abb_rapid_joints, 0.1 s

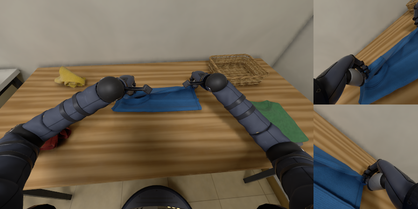R joints 40 35 -39 104 20 -69 39, 640 -193 40, 30 2 -96, 95 7 30, 0, tips 14 49 120, 21 58 126, 3 56 126, -13 49 122, -28 51 109. L joints 53 35 -56 124 21 -93 62, 539 112 88, 25 -1 -97, -97 2 -25, 0, tips 16 -49 120, 22 -59 126, 3 -55 125, -12 -50 122, -27 -51 109. Torso joints 591. Base. Head 0 50. Camera 127 0 498, 64 0 -77, 0 -100 0
T_ROB_R: MoveAbsJ [40.3,35.4,-38.7,104.1,20.2,-68.7,39.1], vmax, fine, tool0;
T_ROB_R: g_MoveTo 0.0;
T_ROB_R: Set_thumb [13.7,48.7,120.4];
T_ROB_R: Set_index [21.0,57.5,125.9];
T_ROB_R: Set_middle [3.1,56.5,125.8];
T_ROB_R: Set_ring [-12.6,49.0,121.8];
T_ROB_R: Set_little [-27.9,51.0,109.1];
T_ROB_L: MoveAbsJ [53.0,35.3,-56.0,123.9,20.9,-93.1,61.7], vmax, fine, tool0;
T_ROB_L: g_MoveTo 0.0;
T_ROB_L: Set_thumb [15.7,-49.3,119.9];
T_ROB_L: Set_index [22.2,-58.9,126.4];
T_ROB_L: Set_middle [2.9,-54.7,124.6];
T_ROB_L: Set_ring [-12.4,-49.8,121.9];
T_ROB_L: Set_little [-27.3,-51.4,109.4];
Set_torso [591.1];
Set_base [0.0,0.0,0.0];
Set_head [-0.1,49.9];

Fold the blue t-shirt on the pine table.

T_ROB_R: MoveAbsJ [39.8,35.6,-38.7,104.5,19.6,-68.4,39.4], vmax, fine, tool0;
T_ROB_R: g_MoveTo 0.4;
T_ROB_R: Set_thumb [20.4,76.6,103.3];
T_ROB_R: Set_index [19.3,34.2,115.5];
T_ROB_R: Set_middle [4.7,43.3,119.3];
T_ROB_R: Set_ring [-12.6,48.9,121.8];
T_ROB_R: Set_little [-27.8,50.9,109.1];
T_ROB_L: MoveAbsJ [52.1,35.6,-56.5,124.6,19.8,-92.9,62.2], vmax, fine, tool0;
T_ROB_L: Set_thumb [19.9,-75.8,103.8];
T_ROB_L: Set_index [19.3,-32.7,114.2];
T_ROB_L: Set_middle [4.7,-44.7,119.4];
T_ROB_L: Set_little [-27.2,-51.4,109.4];
Set_base [0.2,0.0,0.0];
